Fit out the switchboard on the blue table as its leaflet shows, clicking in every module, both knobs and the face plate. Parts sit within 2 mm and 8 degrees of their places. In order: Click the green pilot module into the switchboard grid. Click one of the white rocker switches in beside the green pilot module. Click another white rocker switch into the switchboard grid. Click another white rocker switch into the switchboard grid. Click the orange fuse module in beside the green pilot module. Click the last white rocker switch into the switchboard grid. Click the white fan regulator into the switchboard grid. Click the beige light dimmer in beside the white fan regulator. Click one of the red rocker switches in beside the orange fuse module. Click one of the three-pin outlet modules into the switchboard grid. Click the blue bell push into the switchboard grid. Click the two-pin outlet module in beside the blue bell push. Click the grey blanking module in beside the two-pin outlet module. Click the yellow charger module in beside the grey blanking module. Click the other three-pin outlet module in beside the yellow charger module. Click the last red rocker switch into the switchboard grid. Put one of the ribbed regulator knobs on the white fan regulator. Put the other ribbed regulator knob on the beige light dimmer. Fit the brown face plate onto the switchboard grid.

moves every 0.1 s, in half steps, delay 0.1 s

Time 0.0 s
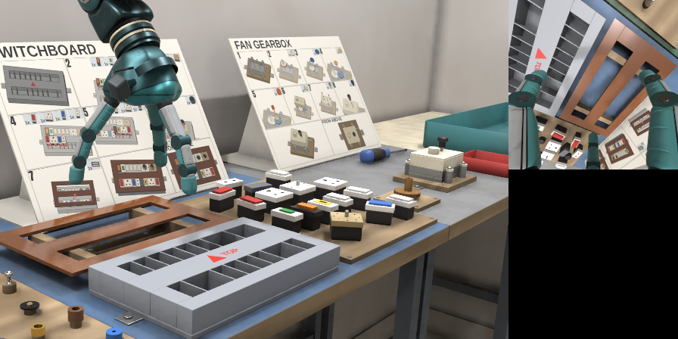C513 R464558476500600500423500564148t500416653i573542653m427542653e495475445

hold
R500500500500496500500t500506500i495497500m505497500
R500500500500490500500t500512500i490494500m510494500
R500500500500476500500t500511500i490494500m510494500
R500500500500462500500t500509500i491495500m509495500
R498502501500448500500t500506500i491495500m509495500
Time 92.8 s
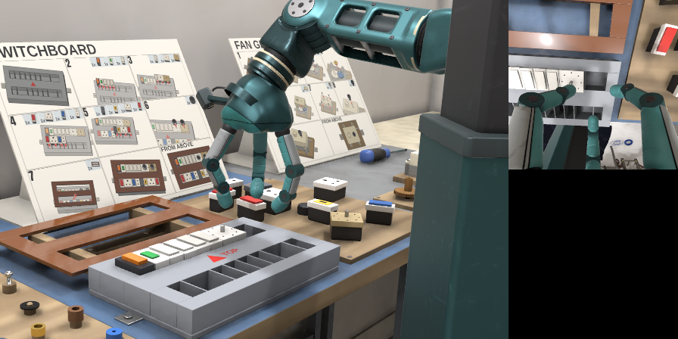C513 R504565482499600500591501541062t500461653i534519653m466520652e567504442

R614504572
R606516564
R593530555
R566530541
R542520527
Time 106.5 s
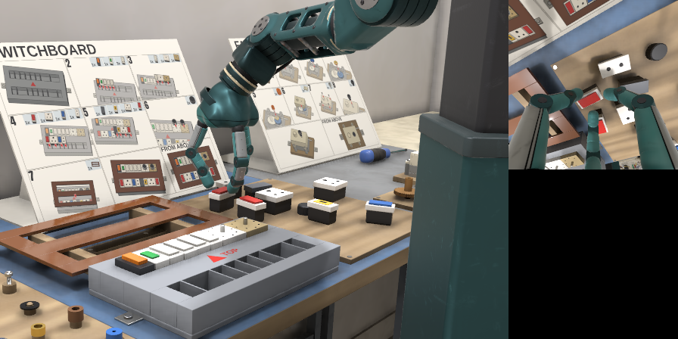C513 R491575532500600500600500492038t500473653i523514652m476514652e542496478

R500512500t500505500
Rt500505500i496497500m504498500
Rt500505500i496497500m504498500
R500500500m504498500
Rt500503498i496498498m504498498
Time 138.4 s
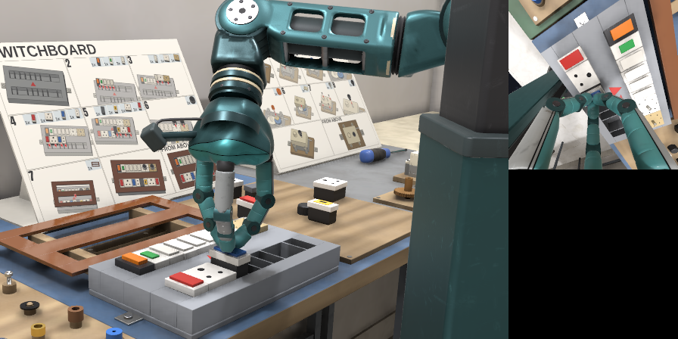C513 R494568445500600501515499599001t500490653i507504653m492505653e561504447

R500516500t500505500
R500518500t500503498i494497497m505497497
R500518500t500505497i493496496m507496496
R501524502t500509495i487493493m512493493
R501530502t500518490i476486483m523486484
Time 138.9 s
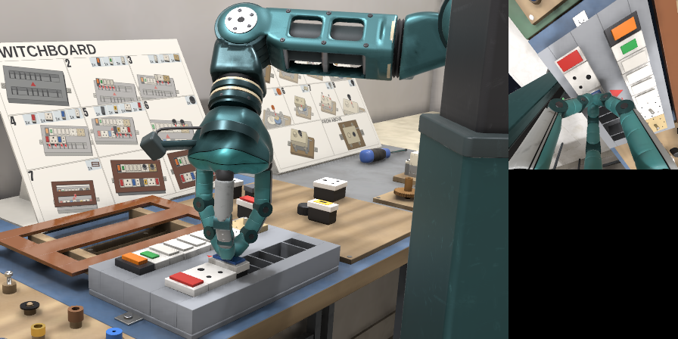C513 R494571445500600501515499599000t500492653i506504653m493504653e560504447

R501526502t500526483i467481471m533481472
Rt500526482i467481471m533481471
hold
hold
R502506499t500521485i472484475m528484475
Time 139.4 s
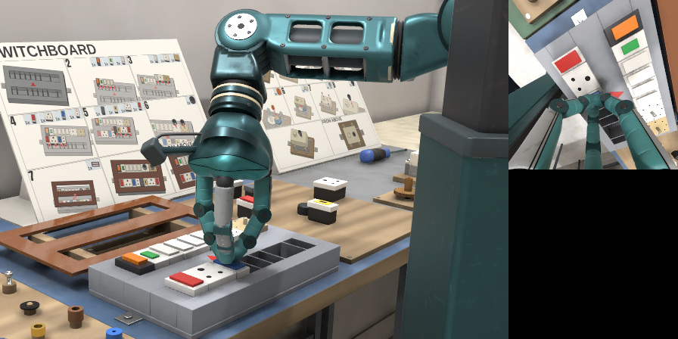C513 R494572445500600500515500599000t500494652i505503652m494503652e560504447

R501488502t500506493i489493489m512493489
R501462506499504498500t500487500i510506499m490506499
R500440518500512500500t500480501i518510500m482510500
R500452542500526500500i517510502m484509502
R501474571500542500500m489506502
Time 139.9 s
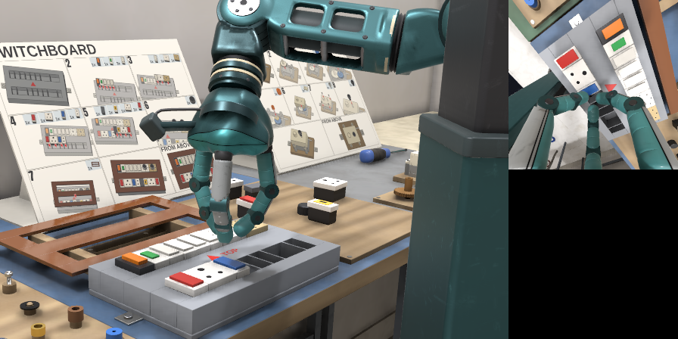C513 R494564448500600500520499598023t500478652i516509651m484509651e561505447

R498492598500558500500
R496498617500570500500
R497502628502574499500
R498500630502572499500
R499500631502568499500
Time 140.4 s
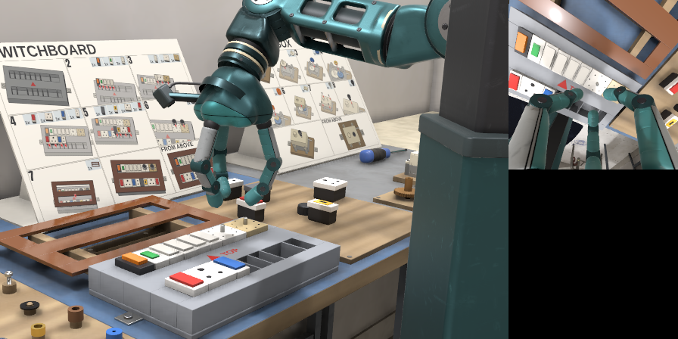C513 R494563475501600499569500572037t500473652i523514652m477513652e559504448

R499500631503564501500
R498500630504562500500
R496500631504560498500
R496500631502556499500
R497500632502552499500
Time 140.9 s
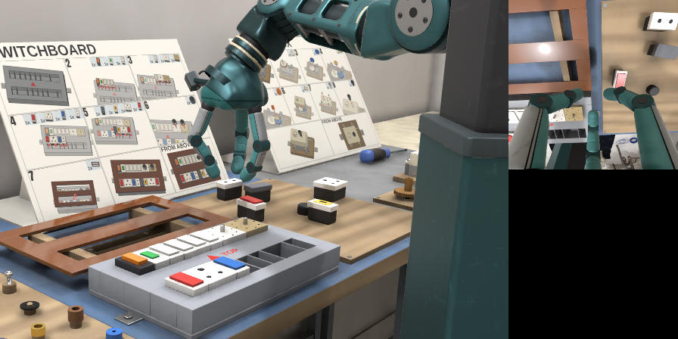C513 R493562512500600499598500520037t500473652i523514652m477513652e550502463

R498500630503550501500
R497498628503546501500
R499498618502542499500
R498498603502534499500
R497500572504524500500
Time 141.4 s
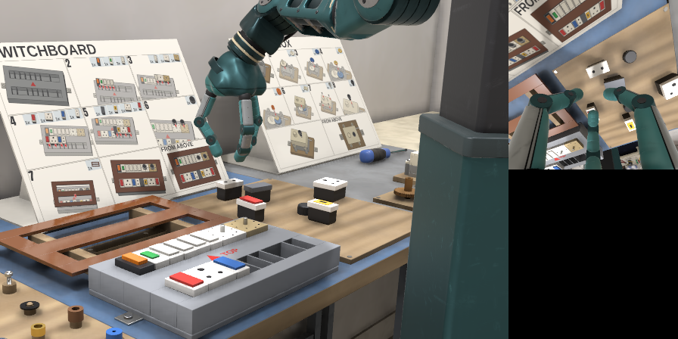C513 R493562540500600499599499483037t500473652i523514652m477513652e543496479

R497500544504514500500
R498498519502506499500
hold
R500500500
hold
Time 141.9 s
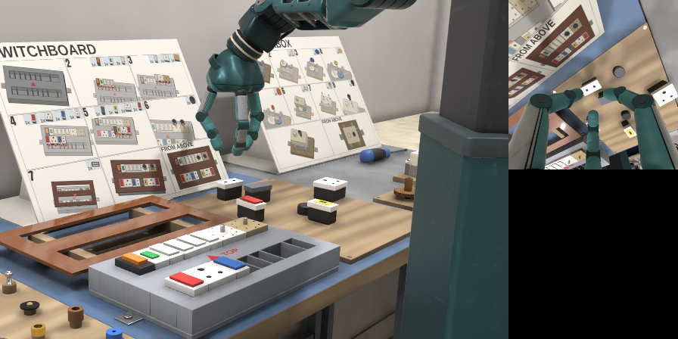C513 R493562549501600500597499474037t500473652i523514652m477513652e540491487

hold
hold
R500510500e501512497
R500526500e501528497
R500540500e502542499
R500540500e502542499
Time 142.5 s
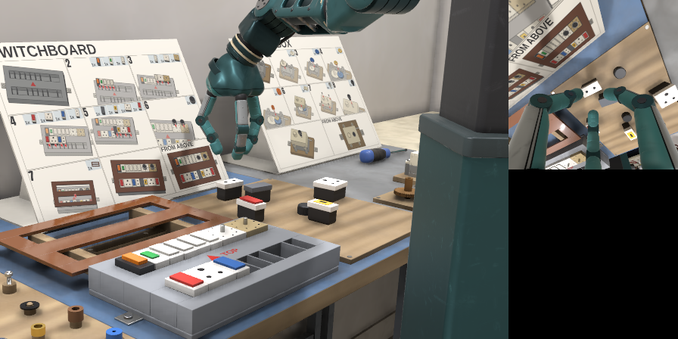C513 R493565549501600500597499474037t500473652i523514652m477513652e540494487

R500530500e502532499
hold
hold
hold
hold
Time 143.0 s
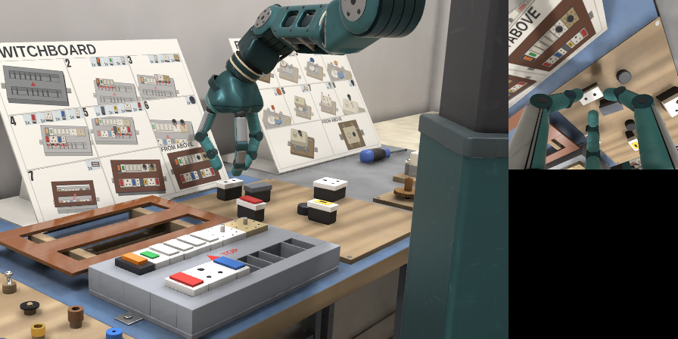C513 R493571549501600500597499474037t500473652i523514652m477513652e540500487

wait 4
R500500500
hold
R500502500
R503510501501502502500
R504520500
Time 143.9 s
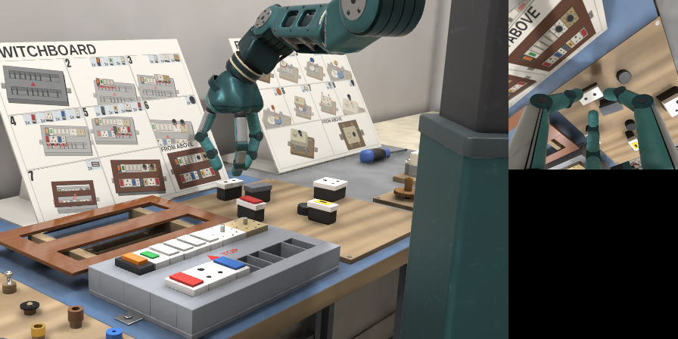C513 R493571549501600500597499474037t500473652i523514652m477513652e540500487

R504528500
R501528502t500502500i498499500m502499500
R501520502t500504500i496498500m504498500
R500514500t500504500i496498500
Rt500504500i496498500m504498500
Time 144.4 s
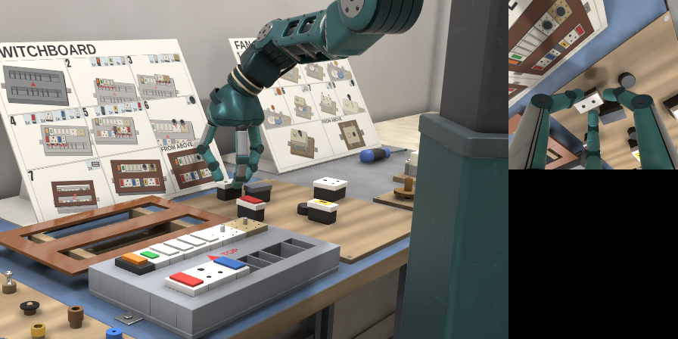C513 R494577549500600500596500473034t500475652i522513652m478512652e540499488

Rt500504500i496498500m504498500
Rt500504500i496498500m504498500
Rt500503498i495497497m505497497
Rt500508496i490494494m512493494
Rt500512494i485491491m516491490
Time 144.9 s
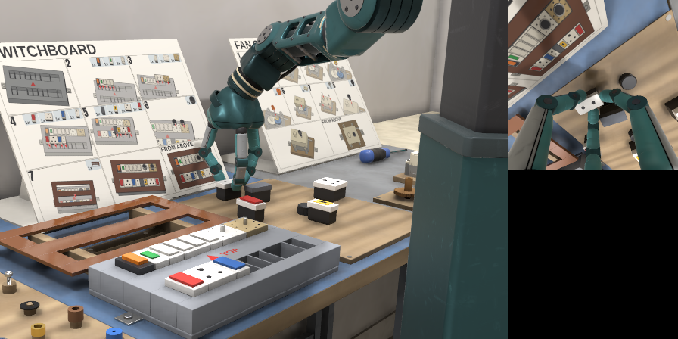C513 R494578549500600500596500473024t500479652i517510652m482510652e540499489

R500498500t500508497i492495496m510494495
R500486500
R502470499
R501450497
R501438493
